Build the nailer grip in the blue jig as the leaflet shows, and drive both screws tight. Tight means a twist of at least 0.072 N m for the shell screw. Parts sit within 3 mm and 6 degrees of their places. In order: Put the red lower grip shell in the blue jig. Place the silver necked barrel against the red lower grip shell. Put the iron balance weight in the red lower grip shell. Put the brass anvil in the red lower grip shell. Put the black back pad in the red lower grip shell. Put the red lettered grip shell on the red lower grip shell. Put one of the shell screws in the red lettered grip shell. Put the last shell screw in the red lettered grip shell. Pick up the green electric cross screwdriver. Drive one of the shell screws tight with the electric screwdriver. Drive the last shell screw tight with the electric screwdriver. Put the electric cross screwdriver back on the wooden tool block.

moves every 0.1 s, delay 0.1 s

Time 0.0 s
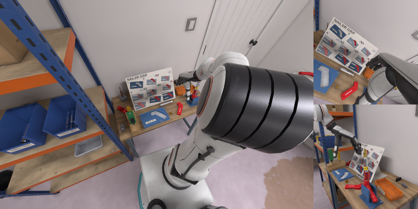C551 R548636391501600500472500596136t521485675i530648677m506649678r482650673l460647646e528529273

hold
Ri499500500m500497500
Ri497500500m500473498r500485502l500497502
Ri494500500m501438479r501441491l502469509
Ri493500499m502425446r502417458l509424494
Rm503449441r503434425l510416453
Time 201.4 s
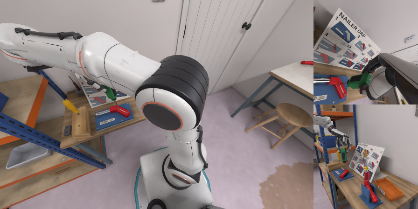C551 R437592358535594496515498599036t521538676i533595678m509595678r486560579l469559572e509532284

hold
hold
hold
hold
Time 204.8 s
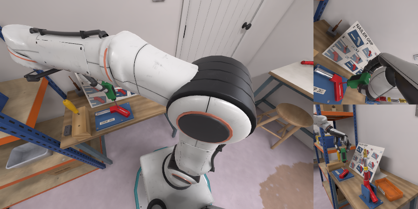C551 R437591357534594507481499598035t528539676i533597679m508594678r486560579l469559572e521529278

hold
Rt502533489
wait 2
Rt501533489
hold
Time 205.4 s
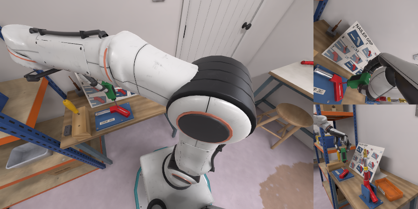C551 R437591357534594508481499598035t527539676i533597679m508595678r486560579l469559572e521529278

hold
hold
Rt500533489
hold
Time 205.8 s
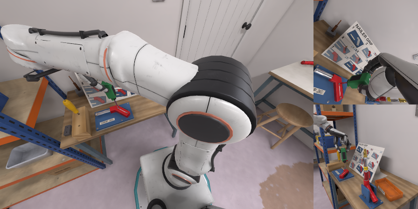C551 R437591357534594508481499598035t526539676i533597678m508595678r486560579l469559572e521529278

hold
hold
Rt500533489i498480494m500485494
hold
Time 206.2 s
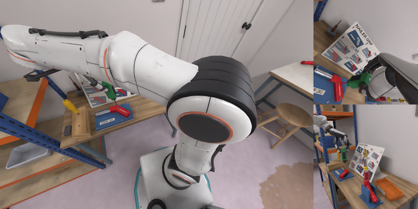C551 R437591357534594508481499598035t525539676i533596678m508595678r486560579l469559572e521529278

hold
hold
Rt500533489
hold
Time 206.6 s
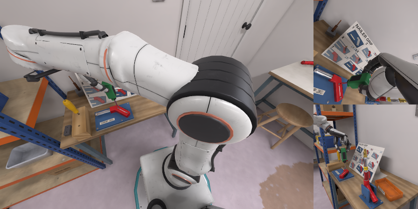C551 R437591358534594508481498598035t524539676i533596678m509595678r486560579l469559572e521529278

hold
hold
Rt500533489
hold
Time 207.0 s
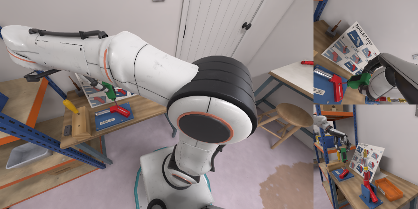C551 R437591358534594508481498598036t523539676i533596678m509595678r486560579l469559572e521529278

hold
R502496500
R502494500
R501493500
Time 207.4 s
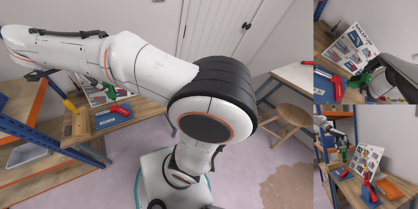C551 R437591358534594508481498598036t522539676i533596678m509596678r486560579l469559572e521529278

R501494500
Rt500533490
R501498499
hold
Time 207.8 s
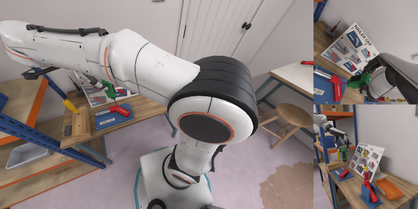C551 R437589358534594508481498598036t521538677i533595678m509596678r486560579l469559572e521529278

hold
hold
R499489498500498500500
R497481496499495501500
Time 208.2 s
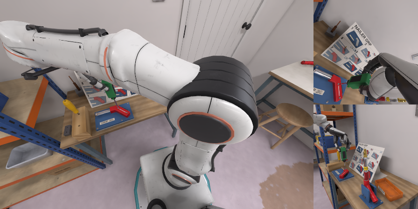C551 R437589357534594508481498598036t520538677i533594678m509596678r486560579l469559572e521529278

R493481493498490503500
R490488490497486503500
R488493488497484503500
R488495488497484504500
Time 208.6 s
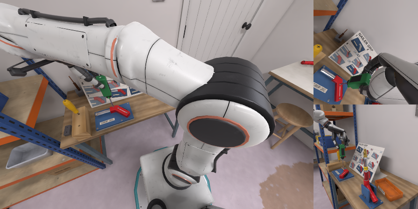C551 R433583354530595511465501594036t520538677i533594678m509596678r486560579l469559572e524529277

R489494488497484504500
R488494488498483504500
R487494487498483504500
R488495487498483504500t503534489i498483495
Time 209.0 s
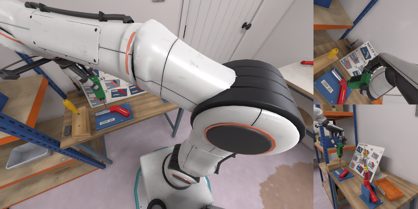C551 R427581349523596514443502582036t520538677i533594678m509596678r486560579l469559572e529529274

R488494488498483504500
R488494488499483503500
R488494488499483503500
R488494487499482503500
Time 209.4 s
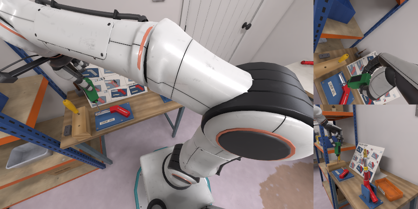C551 R421579344516597518424501565036t520538677i533594678m509596678r486560579l469559572e532529273

R488495488499482503500
R488495488500483503500
R488495488500483503500
R488494488500483503500
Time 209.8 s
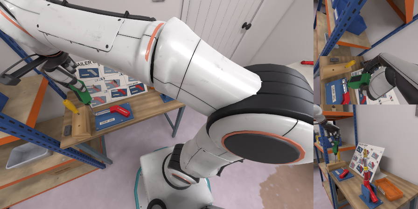C551 R414578339509597521410499543036t520538677i533594678m509596678r486560579l469559572e534529272

R487494488500483502500
R488495488501483502500
R488495487501482502500
R488495488501483502500
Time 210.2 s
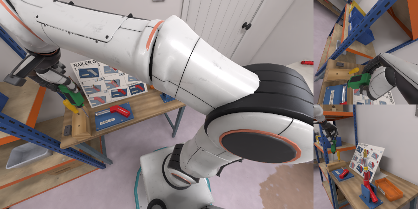C551 R408576334501597525402497518036t520538677i533594678m509596678r486560579l469559572e533529272

R487495488501483501500t504534489
R487495488502483501500
R488495487502483501500
R488495487502483501500
